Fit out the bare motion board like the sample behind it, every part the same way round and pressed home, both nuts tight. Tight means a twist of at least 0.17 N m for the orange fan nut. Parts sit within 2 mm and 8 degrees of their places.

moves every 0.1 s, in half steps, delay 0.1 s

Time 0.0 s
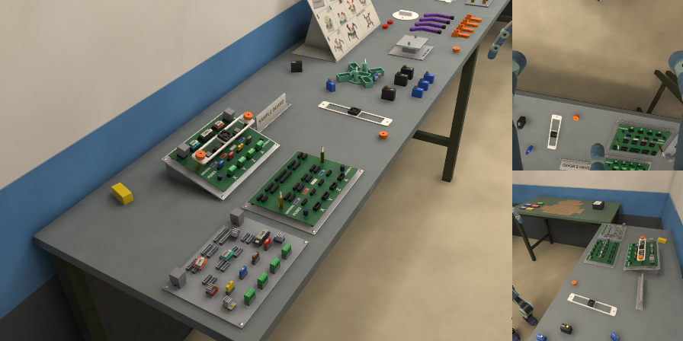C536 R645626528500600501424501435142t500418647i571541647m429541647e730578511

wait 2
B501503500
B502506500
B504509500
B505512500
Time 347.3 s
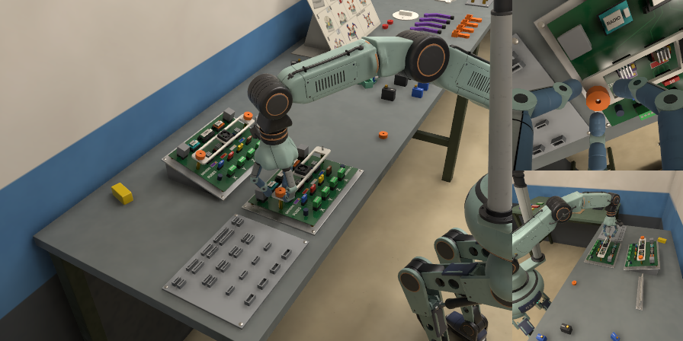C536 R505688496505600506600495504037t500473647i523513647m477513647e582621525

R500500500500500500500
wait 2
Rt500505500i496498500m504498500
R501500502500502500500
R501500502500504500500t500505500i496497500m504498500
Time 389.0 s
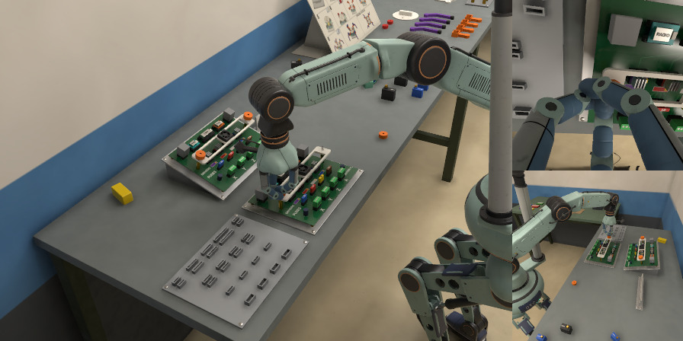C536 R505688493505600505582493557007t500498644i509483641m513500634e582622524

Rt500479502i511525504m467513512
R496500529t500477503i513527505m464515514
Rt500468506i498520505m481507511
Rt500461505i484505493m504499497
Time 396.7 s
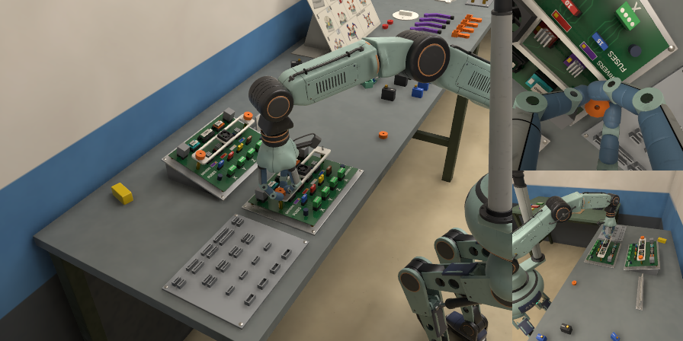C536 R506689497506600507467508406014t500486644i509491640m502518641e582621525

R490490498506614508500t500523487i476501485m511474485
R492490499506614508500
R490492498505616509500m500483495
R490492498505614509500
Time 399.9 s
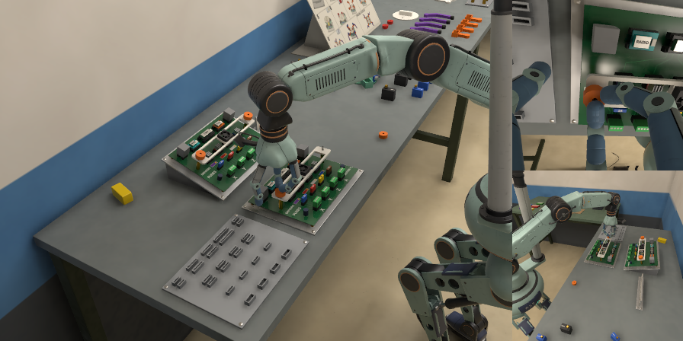C536 R505687497505600506582492557036t500439650i511505644m494501640e582621526

Rt500496499i492497497m501502501
Rt500501500i491496496m502501500
Rt500503500i490495495m503500499
Rt500503501i489495495m504500499
Rt500503500i488494494m505499498
Rt500503501i487494494m506499498
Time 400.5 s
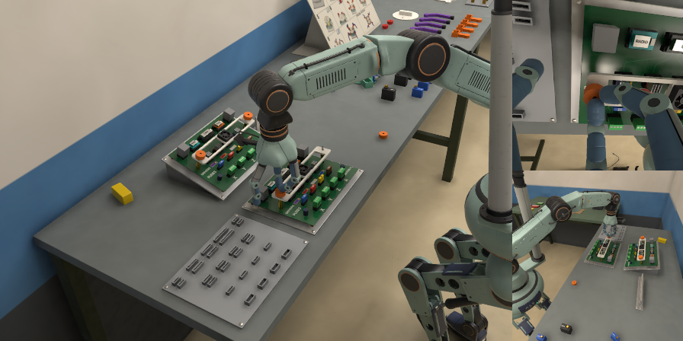C536 R505686497505600506582492557039t500434649i511505645m495501641e582621525

Rt500504500i486493493m507498497
Rt500504500i485493492m508498496
Rt500504500i484492491m509497495
Rt500503501i483492491m510497495
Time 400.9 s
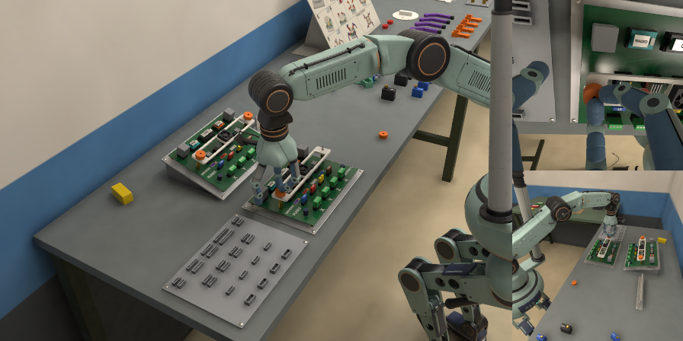C536 R505686497505600506582492557035t500439649i511504645m495500641e582621525

Rt500503501i483491490m508497496
Rt500504500i483491490m507499496
Rt500504500i483490489m507500496
Rt500504500i482490488
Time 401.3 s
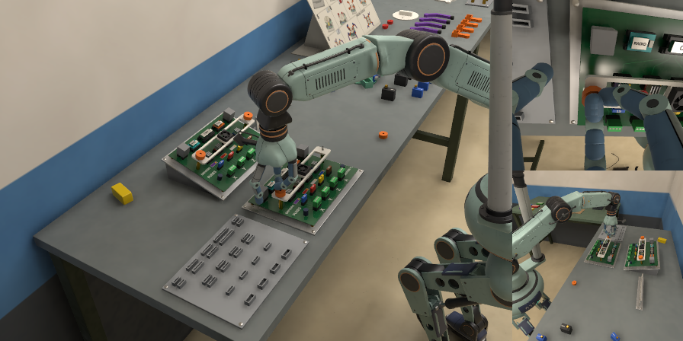C536 R504687498505600507582492556032t500444650i508505644m503494637e582621525

Rt500503500i481489487m505501498
Rt500504500i481489487
Rt500504500i480488487m504501499
Rt500504500i479488486m503502499
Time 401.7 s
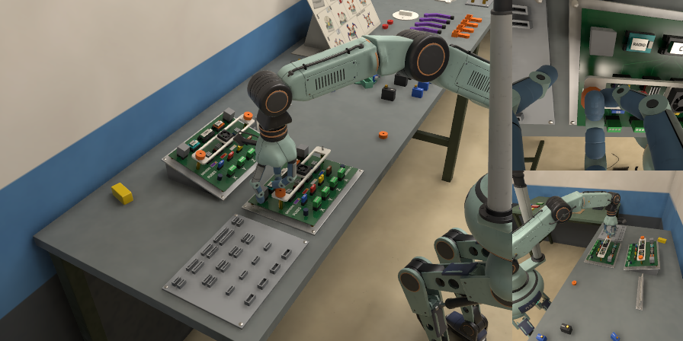C536 R504687498505600507582492556031t500448650i507504643m507493633e582621525

Rt500504500i479488485m503501499
Rt500503500i479487484m502501499
Rt500503500i478487483m502501499
Rt500503500i477487482m502500499
Rt500487500i517510504m467520515
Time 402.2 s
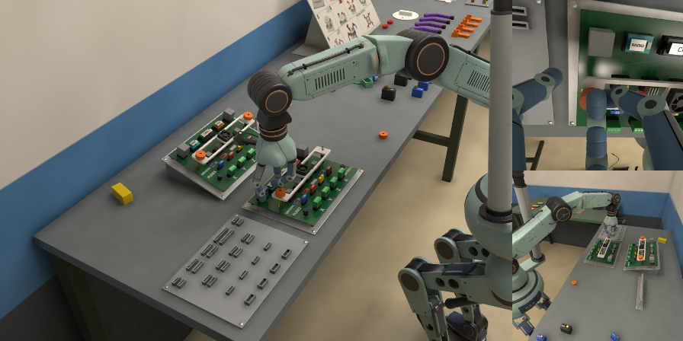C536 R504687498505600507582492556029t500453650i506503643m511493631e582621526

Rt500521497i522512504
Ri524513504
Ri521511503m480513507
Rt500508498i504503501m479512509
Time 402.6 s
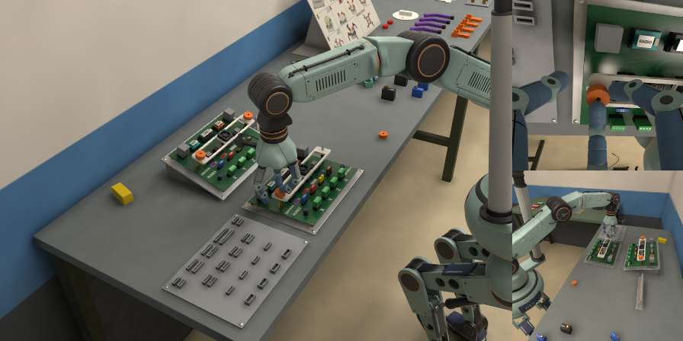C536 R504687496505600506582492557029t500466649i522513646m493504639e582622525

Ri496498500m477514510
Ri493496500m476515510
Ri495497500m475516510
Rm474516510
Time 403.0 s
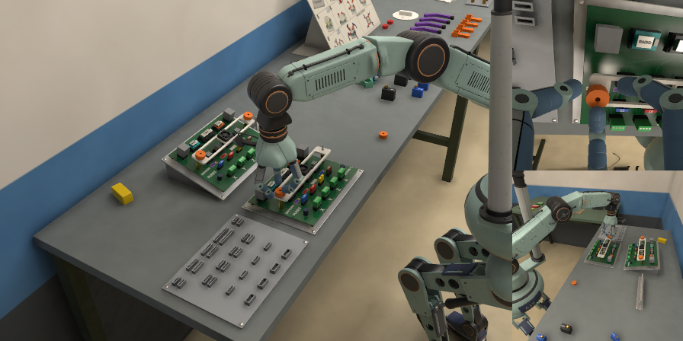C536 R504687497505600506582493557030t500474647i525515647m487507640e582621525

Rm473517510
Rm472518510
Rm488508504
Rm510494497
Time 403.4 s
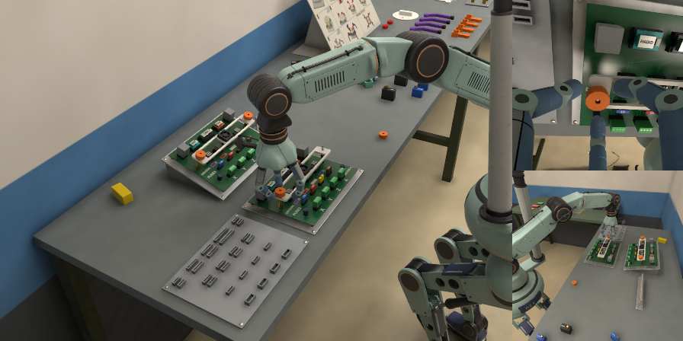C536 R505688496506600506582492557047t500474647i523513647m464521651e582622525

Rm516490496
hold
Rm506496498
Rt500499500
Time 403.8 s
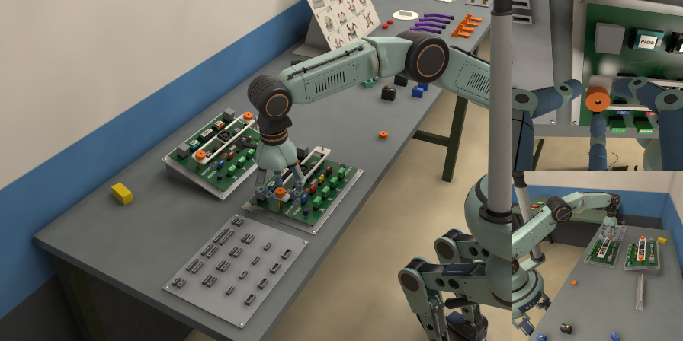C536 R505688496506600506582492557039t500474647i523513647m475515648e582622525

hold
R500500500500498500500
R500500500500494500500
R500500500499484498500
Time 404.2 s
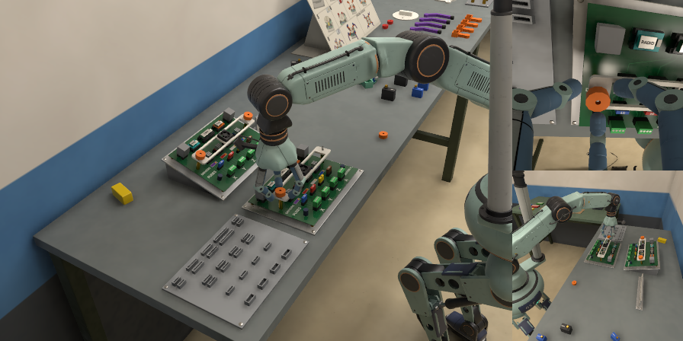C536 R505688496505600506581492558037t500473647i523513647m477514647e582622525

R500500500497446497500
R500500500493408495500
R500500500493390495500
R500500500493386495500
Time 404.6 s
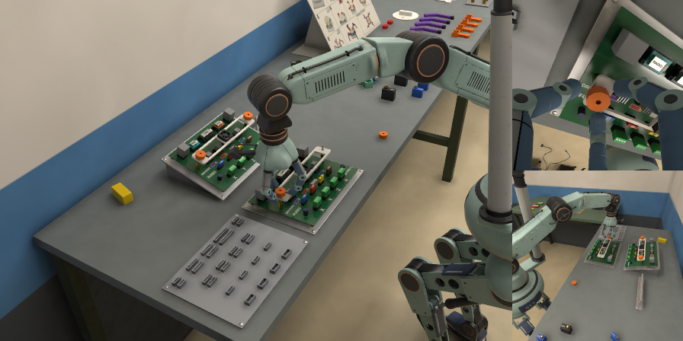C536 R505688496506600506544492590038t500473647i523513647m477514647e582622525

R499500498495386494500
R499500498494384492500
R500500500494386492500
R501500502492386494500
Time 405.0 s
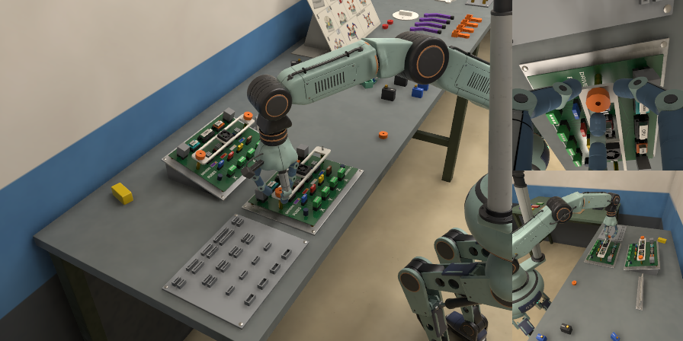C536 R504688496506600506459497591038t500473647i523513647m477514647e582622525

R500500500492384494500
R500500500493384495500
R500500500493386495500
R500498500495386494500
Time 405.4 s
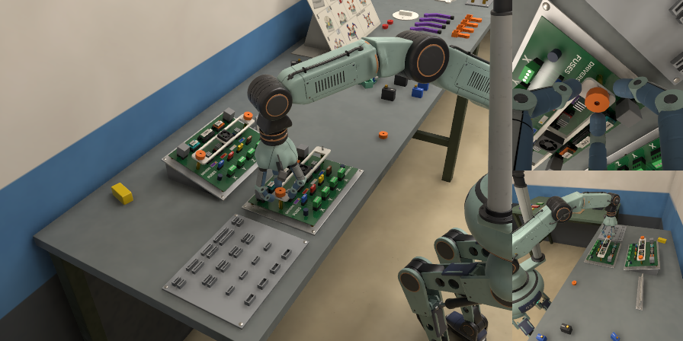C536 R505688496505600506404503528038t500473647i523513647m477514647e582622525

R500500500495384494500
R500500500494384492500
R500500500494386492500
R500500500493386495500
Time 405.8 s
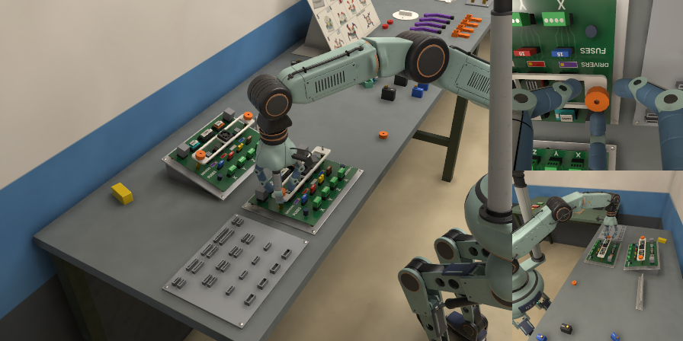C536 R505688496506600506417508444038t500473647i523513647m477514647e582622525

R500500500493386495500
R500500500494386492500
R500502500494386492500
R500500500493386495500
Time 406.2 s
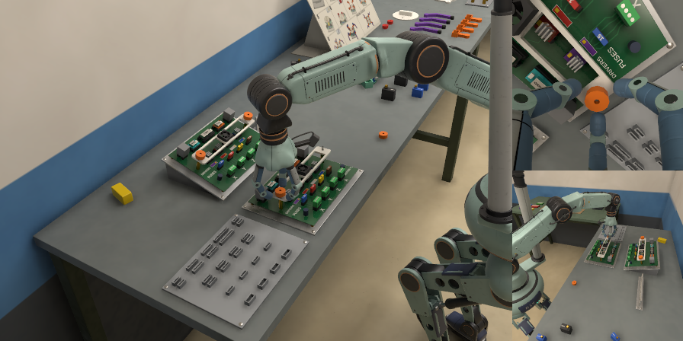C536 R505688496506600506489507401038t500473647i523513647m477514647e582622525

R500498500493384495500
R500498500493384495500
R500500500495386494500
R500500500495386494500
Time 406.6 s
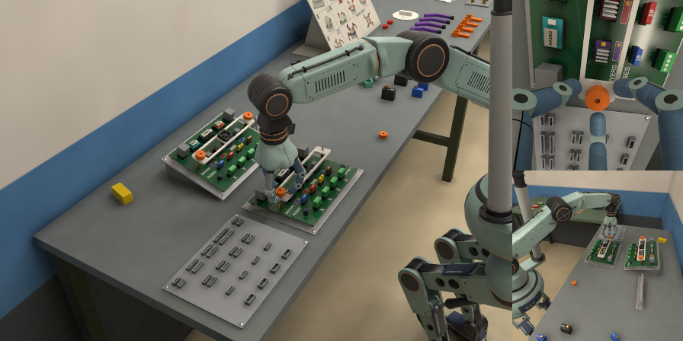C536 R505688496505600506569501428038t500473647i523513647m477514647e582622525

R500500500492386494500
R500500500493394495500
R498500501497434497500
R500500500499476498500
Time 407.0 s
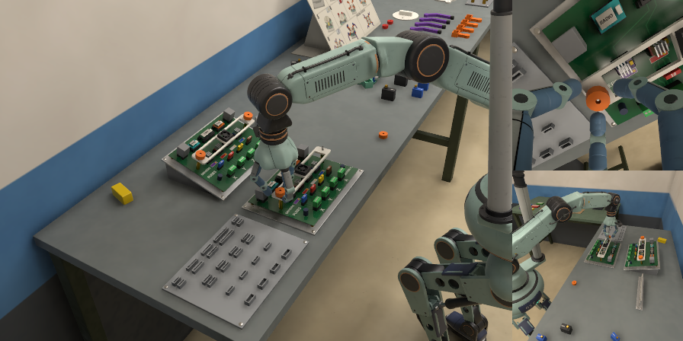C536 R505688496505600506600495498038t500473647i523513647m477514647e582622525

hold
hold
Rt500506500i495497500m505497500
R500500500500502500500
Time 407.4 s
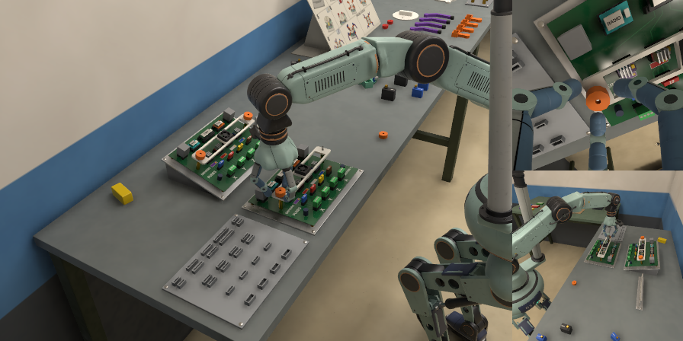C536 R505688496506600506600494503038t500473647i523513647m477514647e582622525

R500500500500504500500t500506500i495497500m505497500
R500500500500504500500t500506500i495497500m505497500
R500500500501510502500t500506500i495497500m505497500
R500500500501522502500t500506500i495497500m505497500
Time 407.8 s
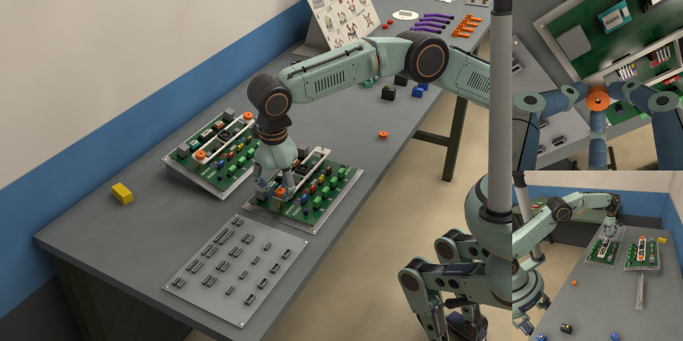C536 R505688496506600506600494500023t500481647i517510647m483510647e582622525

R500500500503556503500t500502499i498499499m502498499
R500502500507594505500t500512494i485492492m513491492
R500502500507610505500t500521488i473487482m524484483
R502500499505612506500t500527484i466485475m530478475
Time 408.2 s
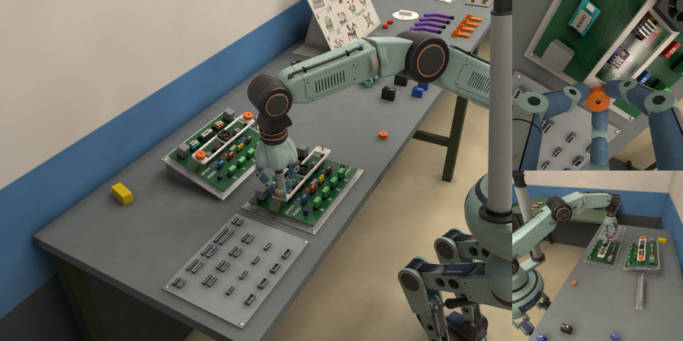C536 R505688496505600506587498451019t500483647i517506647m486512647e582622525

R502500499507616505500t500526484i465488475m527477477
R503498500507616505500i463492476m522474478
R500496497506614508500i465498479m519470479
R500496497505614506500i465502480m515466479
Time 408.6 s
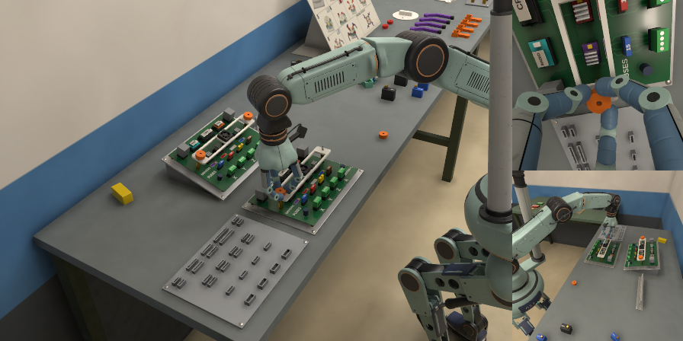C536 R505689497506600506519505402017t500485646i515496643m496518643e582622525

R496494495505614506500i468507483m513463479
R496494495505614506500i473499483m516473482
R492492496506614508500
R492492496506616508500t500522486i478502486m509474486
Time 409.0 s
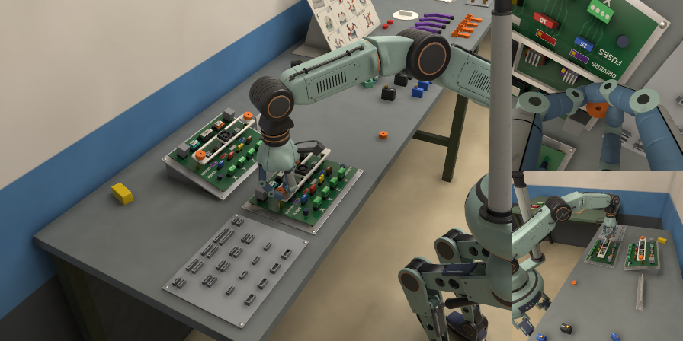C536 R506689497506600506438508422014t500486645i508489640m507518638e582621526

R492490496506616508500t500524486i476502485m507474487
R490492498505616509500m500482496
R489494499505614509500
R488496502506614508500t500523487i476501485
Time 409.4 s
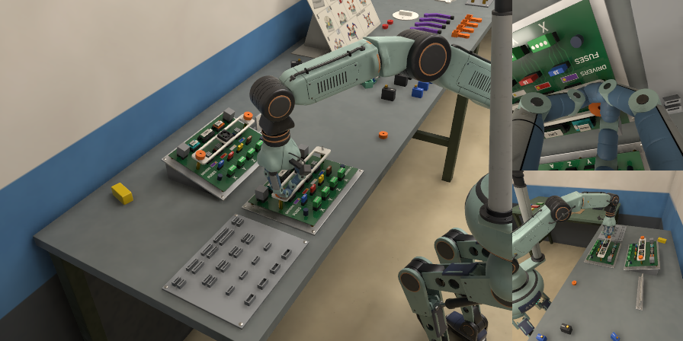C536 R506688496506600507400506497009t500489644i507489640m513505633e582621525

R489498499505614506500t500524486i475501484m503486495
R486500499506616508500t500525486i473500483m505486494
R487502503506616508500t500525485i471499482m507486492
R487502506506614508500t500525485
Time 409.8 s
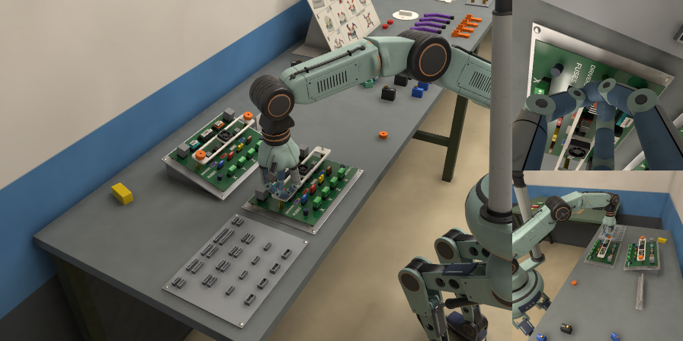C536 R506688495506600506433500574007t500491645i508488641m511503635e582621525

R484502506506614508500
R482504507509616508500t500524484
R489504512509614508500
R489502515508614506500i470501481
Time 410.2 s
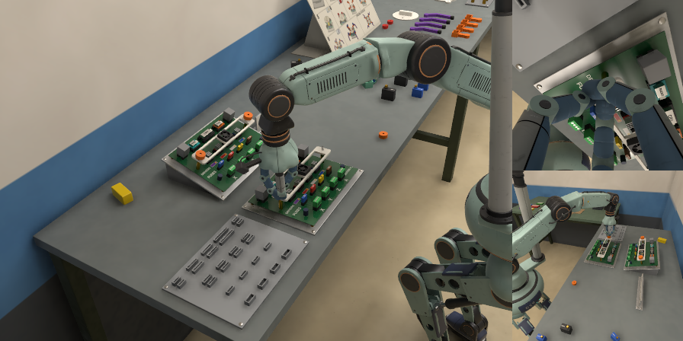C536 R506688494506600506511494599008t500493645i509487641m512501635e582621525

R488502517508616506500
R490504519508608506500t500497502i494516506m484501512
R492502522507568505500t500504498i488513500m491498507
R492502525504526502500t500513492i477507490m501493499
